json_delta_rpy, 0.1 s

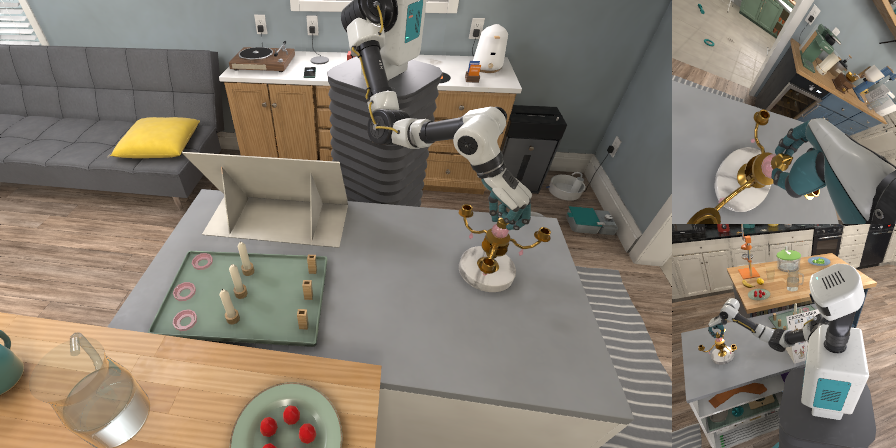R 597 -386 185, 0 0 -100, 99 12 0, 20, tips 15 30 124, 24 64 126, 6 66 125, -10 40 63, -21 39 57. Base. Camera 753 -1139 798, -50 54 -68, 75 66 -3

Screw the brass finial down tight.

{"arm": {"position": {"x": 0.1, "y": -0.3, "z": -0.2}, "rotation": {"roll": -0.2, "pitch": 0.0, "yaw": -10.3}, "grip": 0.05, "ring": {"ring_x": 0.0, "ring_y": -0.1, "ring_z": -1.0}}}
